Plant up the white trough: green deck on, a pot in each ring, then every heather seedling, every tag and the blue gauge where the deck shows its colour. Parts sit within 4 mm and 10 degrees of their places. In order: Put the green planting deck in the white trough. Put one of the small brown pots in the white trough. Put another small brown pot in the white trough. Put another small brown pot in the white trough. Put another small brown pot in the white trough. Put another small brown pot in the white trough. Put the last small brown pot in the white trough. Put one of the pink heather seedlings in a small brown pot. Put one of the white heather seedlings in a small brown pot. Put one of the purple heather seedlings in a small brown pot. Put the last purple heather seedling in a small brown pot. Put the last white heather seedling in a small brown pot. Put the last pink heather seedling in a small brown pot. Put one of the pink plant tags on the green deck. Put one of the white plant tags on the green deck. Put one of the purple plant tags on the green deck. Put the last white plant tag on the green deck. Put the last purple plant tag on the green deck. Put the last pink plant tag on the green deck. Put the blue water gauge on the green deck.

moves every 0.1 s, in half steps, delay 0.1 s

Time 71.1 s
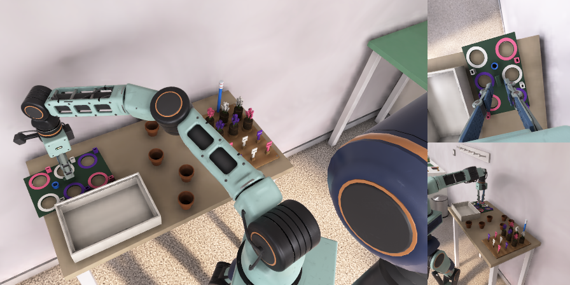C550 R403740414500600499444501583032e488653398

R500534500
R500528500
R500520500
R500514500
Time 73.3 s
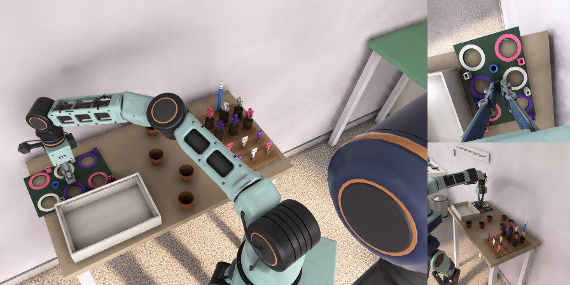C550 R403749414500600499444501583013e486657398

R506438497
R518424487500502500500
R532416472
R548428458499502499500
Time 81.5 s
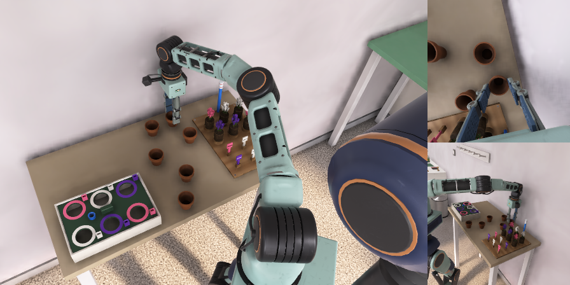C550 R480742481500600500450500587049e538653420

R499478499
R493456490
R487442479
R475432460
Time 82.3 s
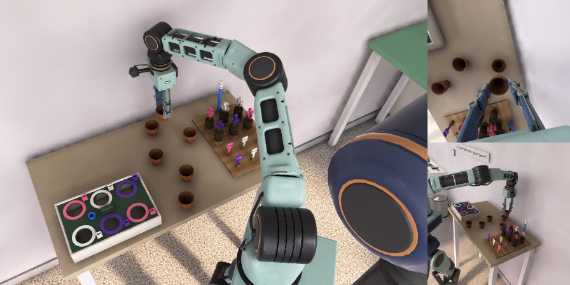C550 R472723469500600501450500587049e540639417

R444470411
R442476410
R442482410
R444488408
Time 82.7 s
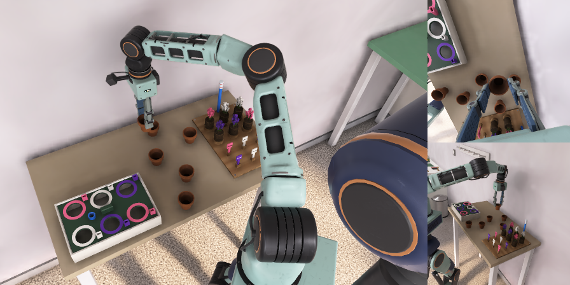C550 R459716449500600500450500587049e537631413

R442490407
R441492406
R441496408
R441502408
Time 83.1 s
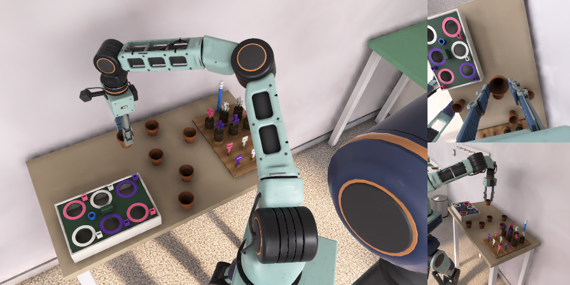C550 R447714429501600500451501587049e530626410

R444504408
R444508408
R442510410
R442516410
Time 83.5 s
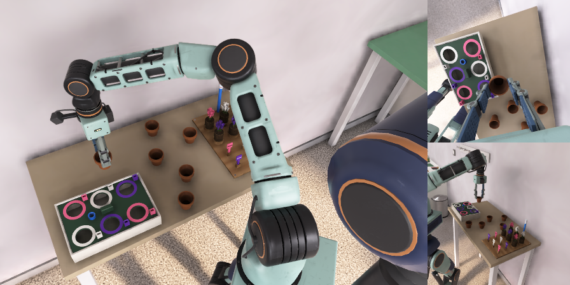C550 R432715406501600500450501587049e515625405

R445522412
R452526422
R460528435
R469530451
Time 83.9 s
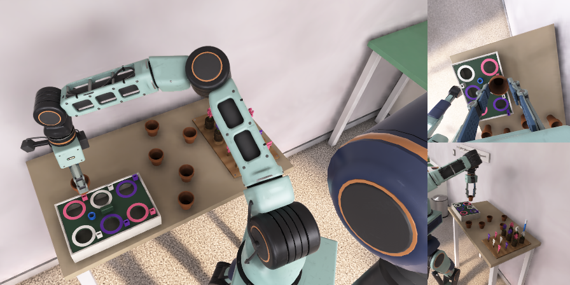C550 R422719390501600500450501587049e505627401

R478532465
R490528482
R496520493
R499510499
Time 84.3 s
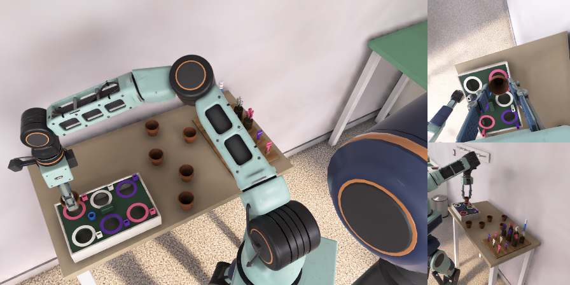C550 R417726382501600500450501587049e498630399

hold
hold
R500500500
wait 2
R501506501
R503514500
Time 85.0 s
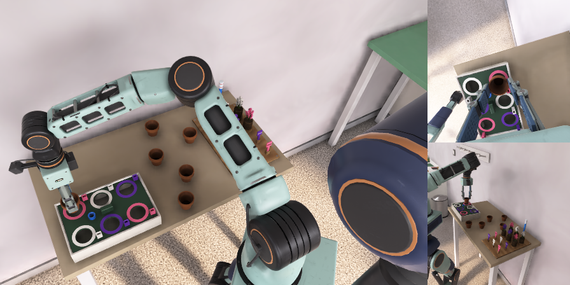C550 R417727382501600499450501587049e498631399

R503522500
R501524501
R499526501
R499528501
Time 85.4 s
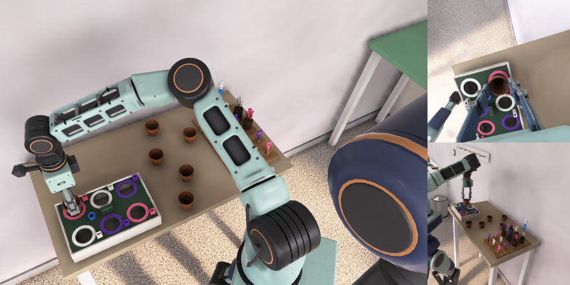C550 R417731382501600499450501587049e497633399

R500526500
R501520499
R500514500
R500508500500500500510
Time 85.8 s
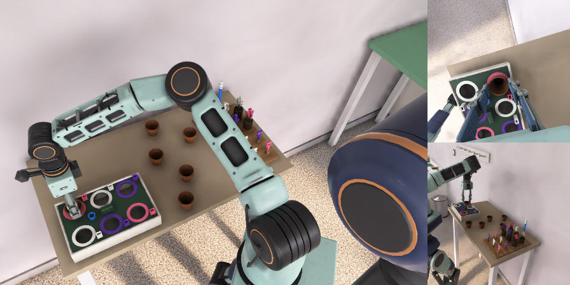C550 R417737382501600499450501587049e496636400

R500504500500500500508
hold
hold
hold
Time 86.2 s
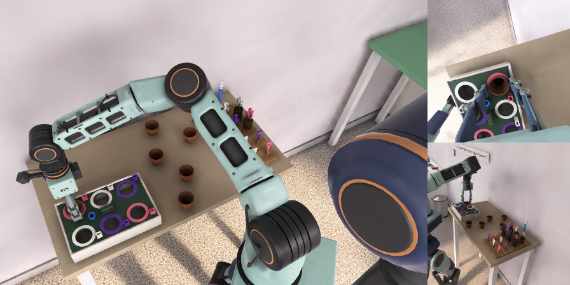C550 R417738382501600499450501587057e496636400

hold
R500490500
R500478503
R506464514500504500500e511474497
R516458529500510500508
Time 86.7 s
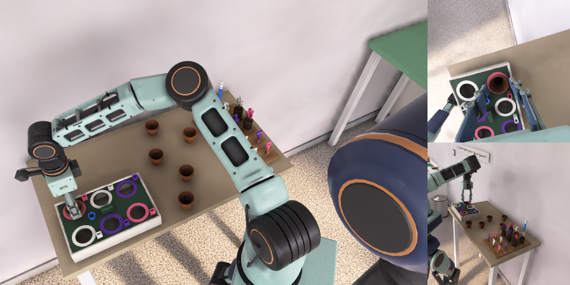C550 R417735382501600499451501587057e497635400

R530460556500516500500
R540468577500524500500
R547476591500528500500
R548482592500528500500
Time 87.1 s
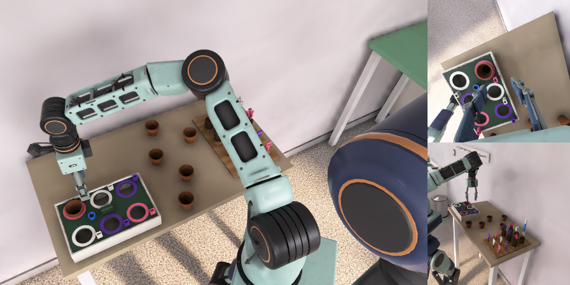C550 R426726398500600500467500594065e508628404

R548490595499528499500
R550496596499530499500
R548500595501530499500
R550500596501530499500
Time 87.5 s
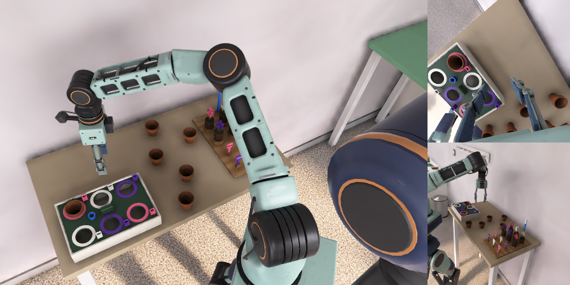C550 R435725417500600499486501599065e516628407

R549504593500528500500
R549506593501528501500
R548508595503530500500
R550512596501530499500
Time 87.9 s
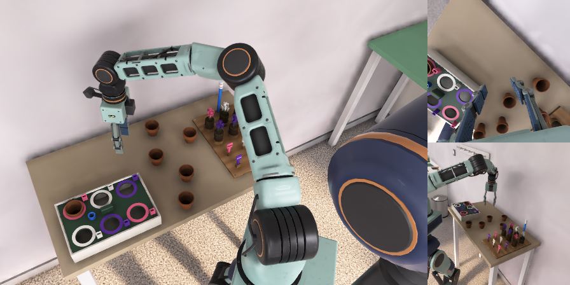C550 R446725437500600499508501600065e525630411

R548516592500528500500
R547518591500528500500
R543522582503524500500
R535524568503520500500
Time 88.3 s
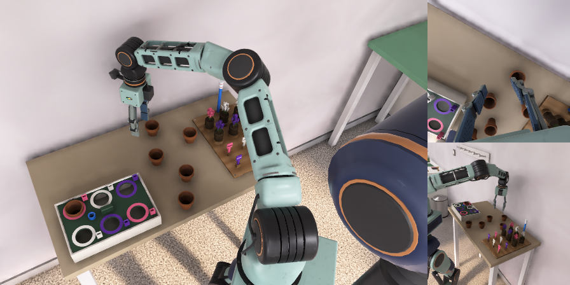C550 R457729458500600498530502595065e528636414

R526526552503516500500
R518526539501512499500
R509522522500508500500
R505520510
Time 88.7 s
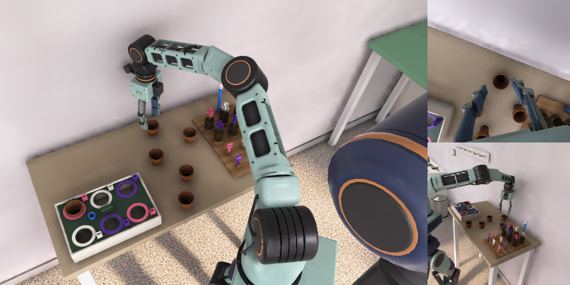C550 R462735468500600499540501592065e528642416

hold
hold
hold
hold
hold
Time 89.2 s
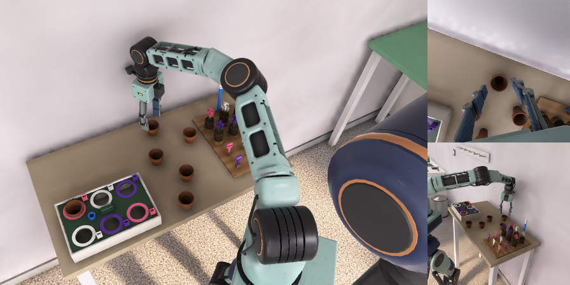C550 R462737469500600499541501591065e528644417

R501510499
R501520499503500500500
R503524500
R501520499
R500516500
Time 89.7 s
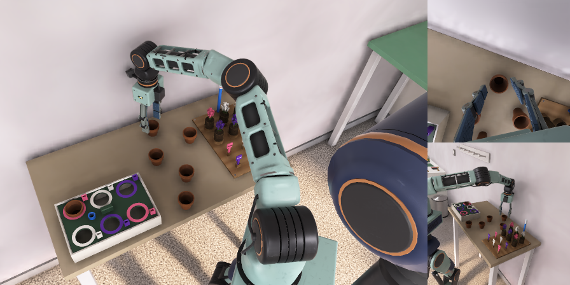C550 R463740469500600500541500591065e529645417

R500510500
R500504500
R500502500
R500500500500500500479
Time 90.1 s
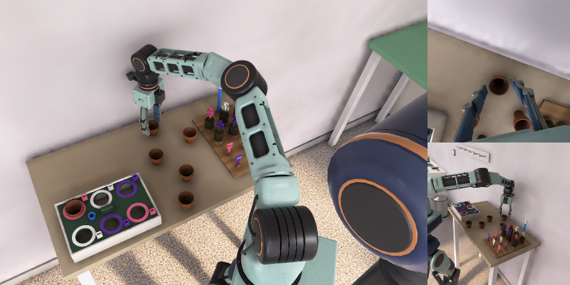C550 R463743469500600500541500591065e529646417

hold
hold
hold
hold
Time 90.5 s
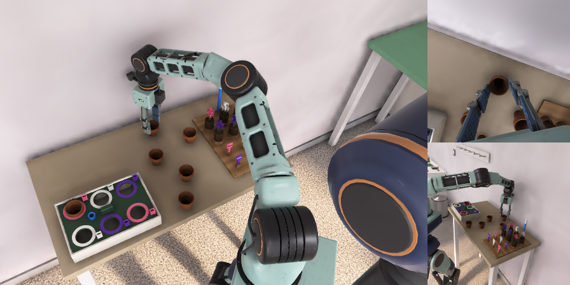C550 R463743469500600500541500591049e529646417

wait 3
R500492500
R498480496
R492468479500504500500
R486460459500510500500
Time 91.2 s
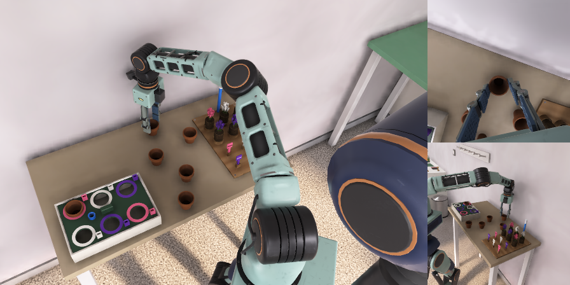C550 R462740468500600500541500591049e529643417

R477456440499514499500
R471456423497518500500e497442480
R469462413497520500500
R468464409500522500500
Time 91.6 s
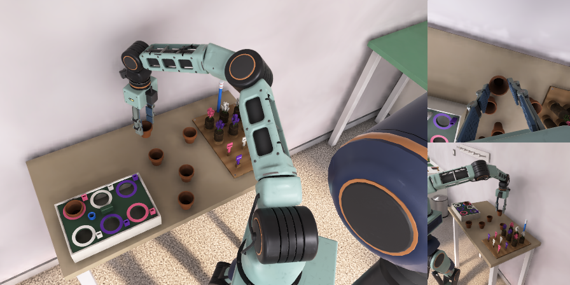C550 R458731456500600500550500587049e530634414

R463468405500522500500
R462472404497522500500
R465478406497522500500
R466480408497522500500
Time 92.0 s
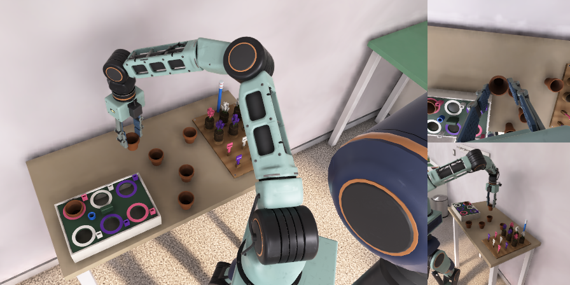C550 R450724435500600500564500577049e527623408

R463482402497522500500
R463486402500522500500
R463492405500522500500
R465498406497522500500
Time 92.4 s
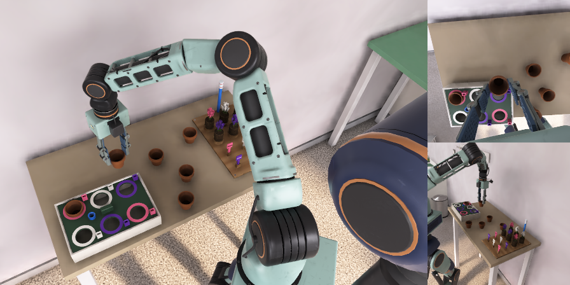C550 R442721414501600500576499565049e521615402

R469506419497518500500
R474514431499516501500
R481522447499512501500
R486528465500508500500
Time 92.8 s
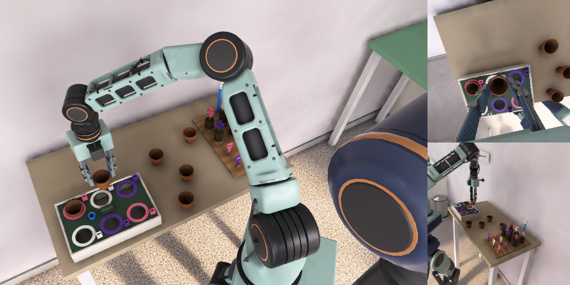C550 R436722396501600500585500553049e514613396

R494526483500504500500e481506493
R498520493e490504496
R501510499
hold
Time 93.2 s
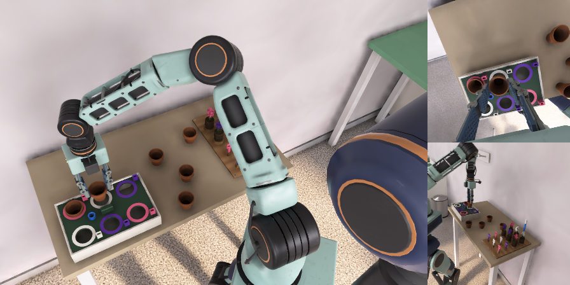C550 R434727391501600500587500550049e509614395

R499500501
hold
hold
hold
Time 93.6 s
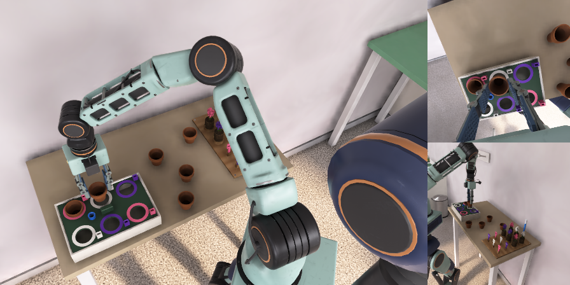C550 R434727391501600500587500550049e509614395

R501506499
R503514500
R503520500
R500524500
R500528500
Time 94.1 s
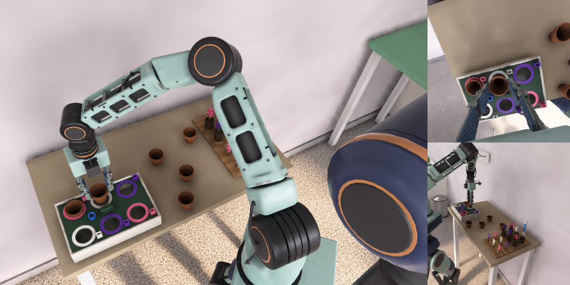C550 R434730391501600499587500550049e509615396

R500528500
R500524500
R500520500e498516511
R500514500e503518514
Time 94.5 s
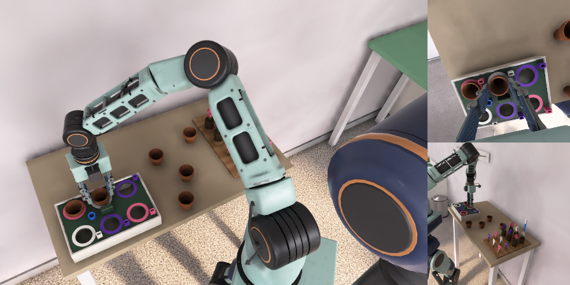C550 R434736391501600499587500550049e507618397

R500510500500502500510e503516511
R500504500500500500508
R500500500500500500500
hold
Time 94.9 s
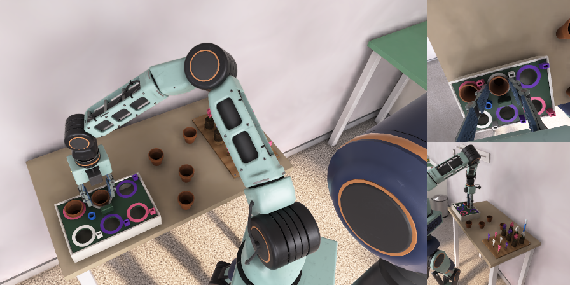C550 R434738391501600500587500550057e507621399

hold
hold
R500492500
R501480501
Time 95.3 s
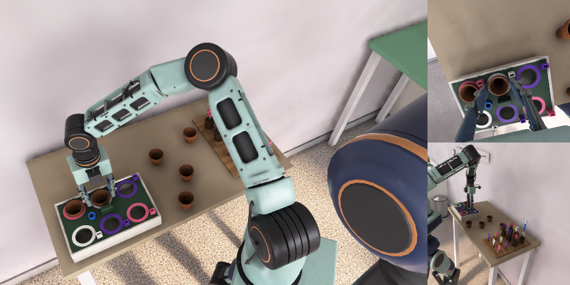C550 R434738391501600500587500550057e507621399

R509468511500504500500
R519462523500510500508
R535462544500518500500
R549468562500524500500
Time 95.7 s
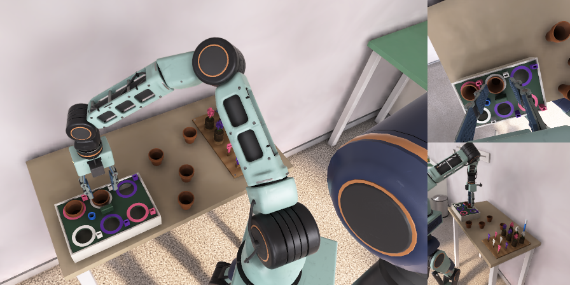C550 R438730396500600500590500543065e514616399

R557478576500528500500
R560488579499532499500
R563496582499532499500
R563502582500532500500
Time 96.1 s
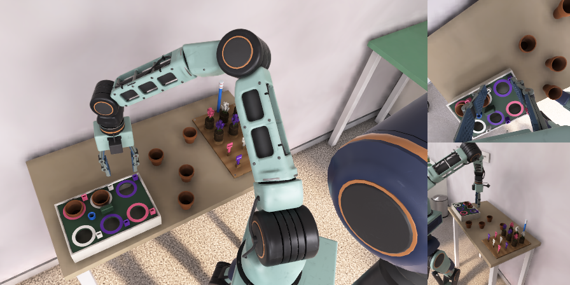C550 R450727411500600499597500524065e523613401

R563508582500532500500
R557514576500530500500
R550520566501526499500
R543524554501522499500
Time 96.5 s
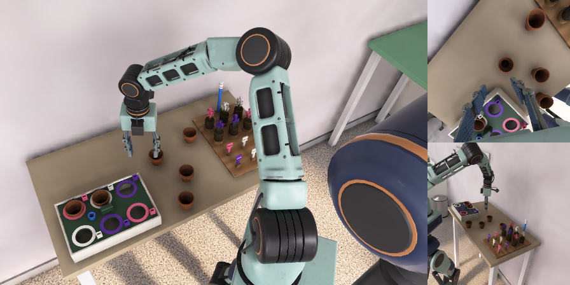C550 R463729428500600499600500501065e533614404

R532528539500516500500e526528522
R522530529500510500500e520530522
R512526517501506499500e507518513
R503520506e497510506
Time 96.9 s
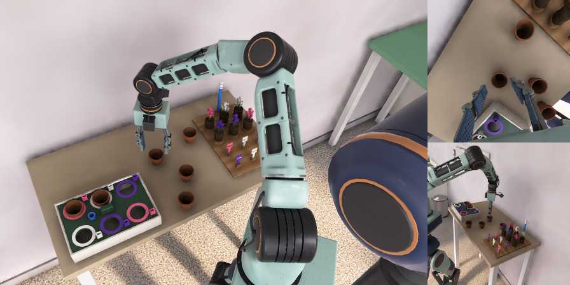C550 R469735436500600499599500490065e538619408

hold
hold
hold
R500500500
hold
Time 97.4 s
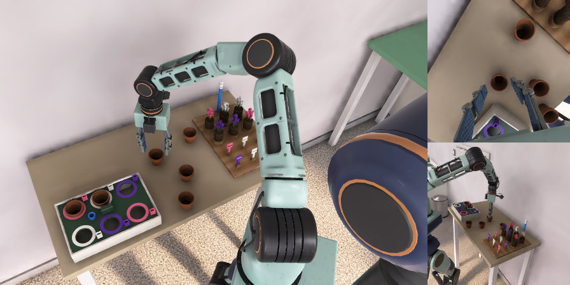C550 R470737437501600499599499489065e538621409

hold
R501508499
R501518499
R501522499
R501520499500500503500e507516510
R501516499e512518511
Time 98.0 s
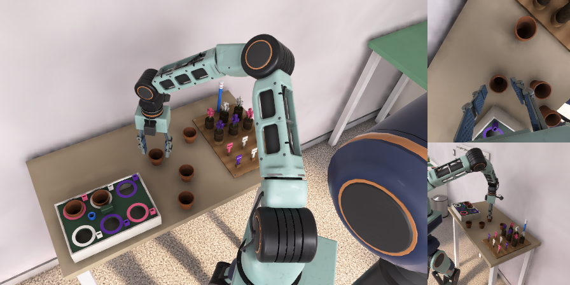C550 R470740436501600499599499489065e537622409

R500512500500500500500e509520511
hold
hold
hold
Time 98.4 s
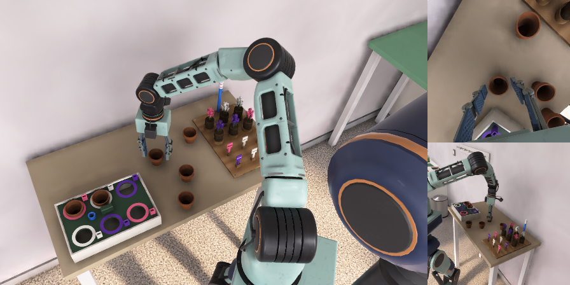C550 R470743436500600499599500489065e539626411

R500500500500500500479
hold
hold
hold
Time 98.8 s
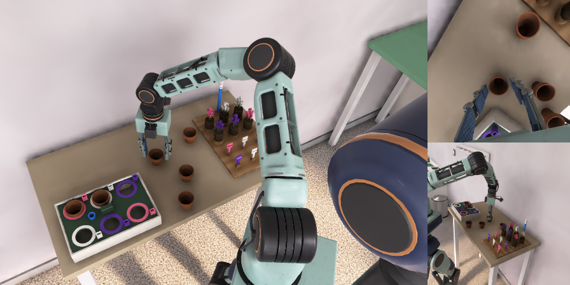C550 R470742436500600499599500489056e539626411

hold
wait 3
R500492500
R499480499
R496460493500502500500
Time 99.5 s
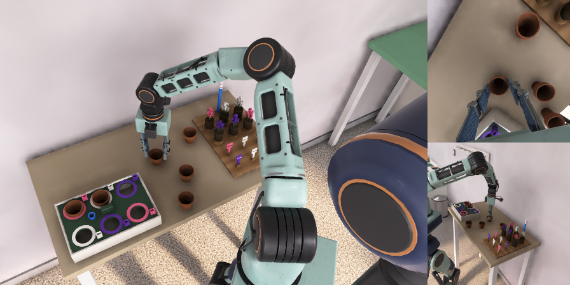C550 R470742436500600499599500489049e539625411

R492444485500506500500
R485436466500514500500
R473432447500524500500
R464442430499528499500
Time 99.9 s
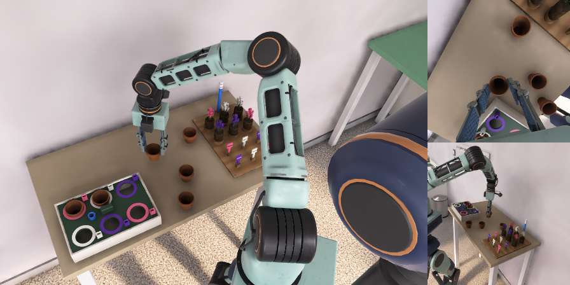C550 R467729431500600500598500481049e539615405

R458456422499532499500
R457472421500534500500
R458486422499532501500
R463502429497530500500
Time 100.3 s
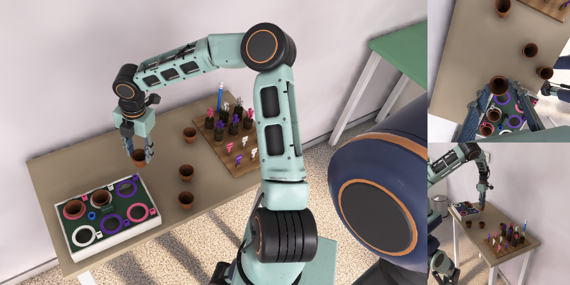C550 R459721416500600500592500461049e534608399

R466514437497528500500
R476522453500520500500
R485528469500512500500
R492526485499506501500
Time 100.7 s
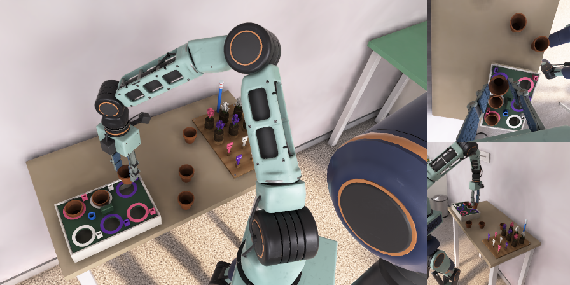C550 R452723403501600500583499444049e525606395

R496520496
hold
R500504500
hold
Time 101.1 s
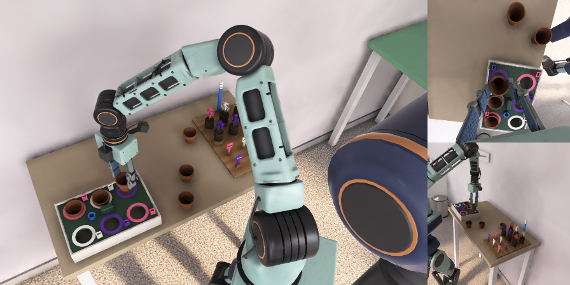C550 R451727401500600499581499441049e523608396

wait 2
R500506500501502499500
R501514501
R500520500
R500522500
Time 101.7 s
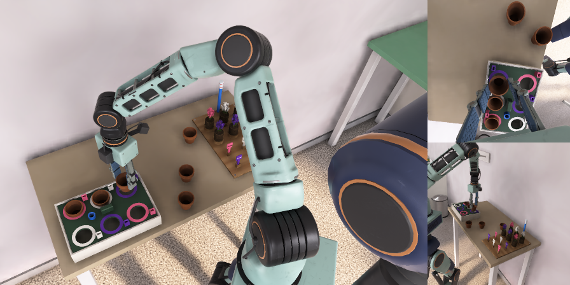C550 R451729401501600500580499441049e522608396

R500526500
R500530500
R500526500
R500520500e499516513
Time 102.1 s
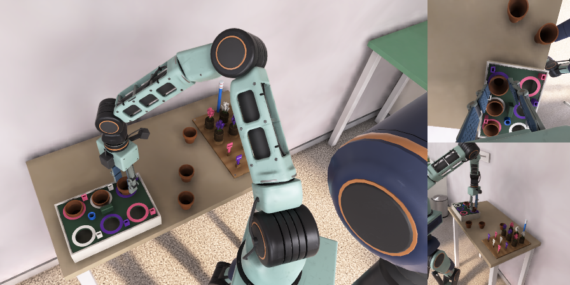C550 R451735401501600499580499441049e520611398

R500514500e505518515
R500508500500500500510e505514513
R500504500500500500507
hold
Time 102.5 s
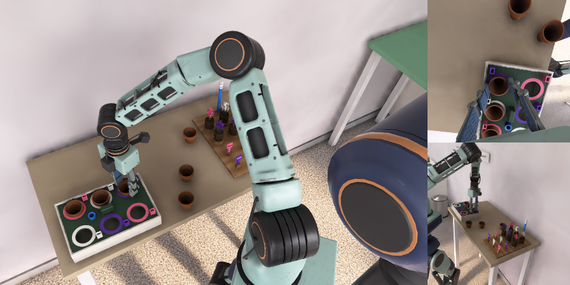C550 R451738401501600500580499441051e520614401

hold
hold
hold
R500490500
R501480501
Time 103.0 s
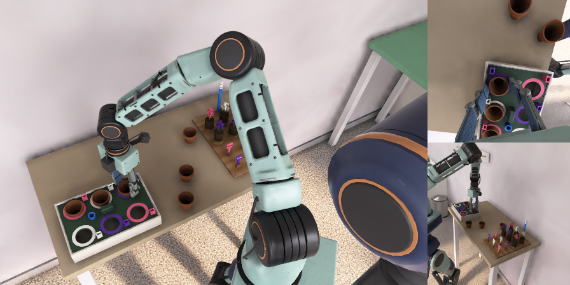C550 R451738401501600500580499441057e520614401

R507466510500496500500
R516456521500490500508
R530456542500482500500
R546464562500472500500
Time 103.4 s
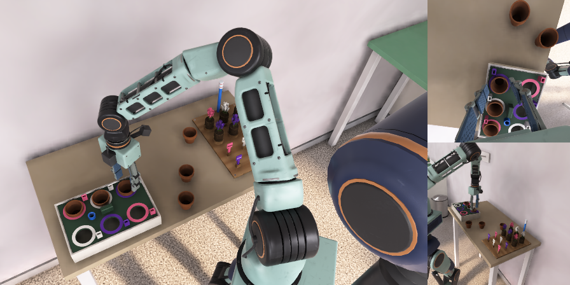C550 R453731403501600500582499443057e524611400

R553476572497468500500
R557484576499466499500
R558492579500466500500
R558498579500466500500
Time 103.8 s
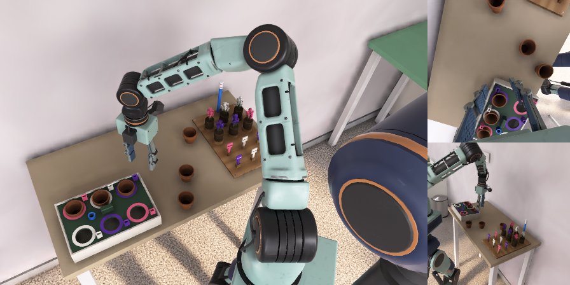C550 R464725418500600499593499464064e538611403

R558500579501466499500
R556504578501466499500
R555508576500466500500
R559512577500466500500
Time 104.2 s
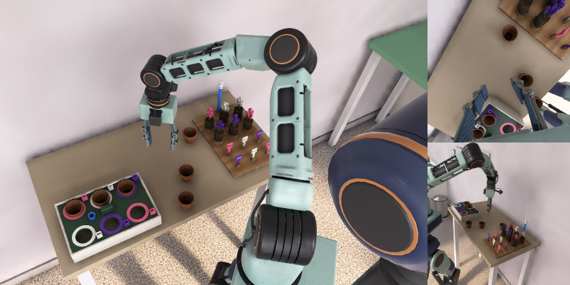C550 R476725435500600499599500489065e549616406

R556516575500466500500
R555520573501468499500
R547524567503472500500
R540526554503476500500
